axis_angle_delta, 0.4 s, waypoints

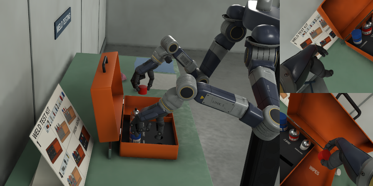R 506 -44 190, 0 0 -100, 98 17 0, 33, tips 15 22 124, 24 70 125, 6 71 125, -10 43 56, -22 42 51. L 493 406 202, 0 0 -100, -97 25 0, 60, tips 15 -9 125, 24 -84 126, 6 -85 126, -10 -40 66, -22 -39 59. Base. Camera 569 1501 837, -3 -92 -40, -100 0 7

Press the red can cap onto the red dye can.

right position: 2.6 16.1 -1.2; rotation: 0.04 -0.02 1.00 4.4; gripper: 1.9; thumb: 0.3 3.3 -1.2; index: -0.2 -1.6 -0.5; middle: 0.0 -1.6 -0.6; ring: 0.0 0.0 0.0; little: 0.0 0.0 0.0
left position: 0.0 0.0 0.0; gripper: 6.0; thumb: 0.0 0.0 0.0; index: 0.0 -0.1 0.0; middle: 0.0 0.0 0.0; ring: 0.0 0.0 0.0; little: 0.0 0.0 0.0
base: 0.0 0.0 0.0
